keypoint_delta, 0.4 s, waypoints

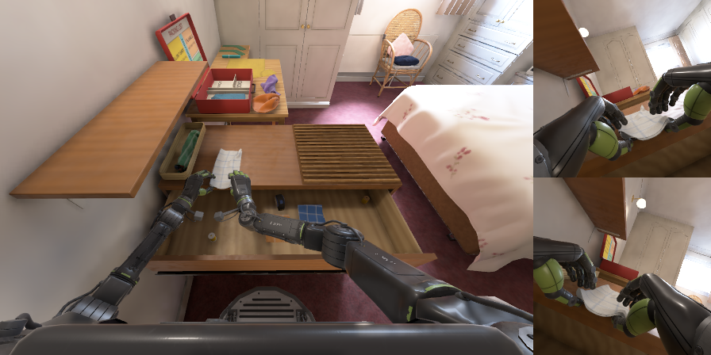R -149 598 473, -41 63 66, -2 -73 68, 24, tips 15 27 125, 21 67 125, 4 66 125, -12 67 121, -28 69 109. L -232 595 474, 41 62 67, 0 73 -68, 25, tips 15 -26 125, 21 -66 125, 4 -66 125, -13 -65 122, -27 -67 109. Base. Head 0 50. Camera 1308, 0 77 64, 100 0 0

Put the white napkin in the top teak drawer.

R501500500500498503501504497t500502500i500498500m500498500r500498500l500498500 L501500497500498502500504496t500498499i500501499m500501500r500500500l500501500 B500500500 E499500
